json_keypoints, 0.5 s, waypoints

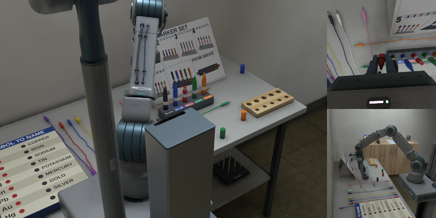R 532 -325 167, -1 1 -100, -3 -100 -1, 19. Base. Camera -733 430 1055, 68 -45 -58, -56 -83 -2
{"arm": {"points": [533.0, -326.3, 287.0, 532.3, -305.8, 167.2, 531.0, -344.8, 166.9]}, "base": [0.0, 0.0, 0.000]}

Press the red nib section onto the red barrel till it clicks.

{"arm": {"points": [483.0, -439.6, 299.1, 482.0, -428.7, 179.2, 481.3, -448.7, 179.0]}}
